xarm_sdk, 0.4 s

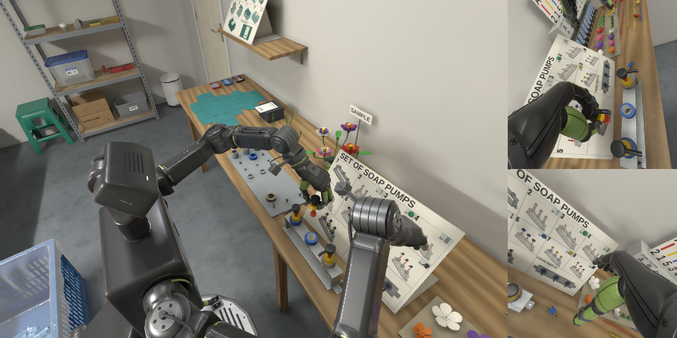R 530 -311 269, 0 0 -100, 100 0 0, 96, tips 15 -12 123, 21 106 124, 4 106 125, -13 107 122, -28 104 102. L 510 -58 203, -1 0 -100, -54 84 0, 21, tips 16 -31 123, 24 -68 125, 5 -66 125, -10 -43 56, -22 -42 51. Base. Camera 134 -522 849, 29 71 -65, 89 -45 -9
right.set_servo_cartesian([530.1, -310.9, 269.1, -179.8, -0.2, 90.0])
right.set_gripper_position(850)
right.move_thumb(15.0, -12.0, 123.1)
right.move_index(21.1, 105.6, 124.2)
right.move_middle(4.0, 106.3, 125.3)
right.move_ring(-12.5, 106.7, 121.6)
right.move_little(-28.1, 104.4, 102.2)
left.set_servo_cartesian([510.5, -57.6, 203.2, -180.0, -0.4, -147.3])
left.set_gripper_position(185)
left.move_thumb(15.5, -30.9, 123.4)
left.move_index(24.1, -67.6, 125.3)
left.move_middle(5.4, -66.0, 124.6)
left.move_ring(-10.4, -42.6, 55.8)
left.move_little(-21.7, -41.8, 50.6)
base.move(0.0, 0.0, 0.0)

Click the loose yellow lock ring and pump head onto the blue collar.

right.set_servo_cartesian([530.1, -310.7, 269.1, -179.9, -0.1, 90.0])
left.set_servo_cartesian([480.2, -96.6, 170.8, -179.9, -0.6, -150.2])
left.set_gripper_position(53)
left.move_thumb(19.1, -56.6, 113.8)
left.move_index(21.7, -51.5, 120.3)
left.move_middle(5.4, -55.1, 120.5)
left.move_ring(-10.5, -42.3, 55.9)
left.move_little(-21.0, -41.0, 51.0)
base.move(0.1, -0.1, 0.0)
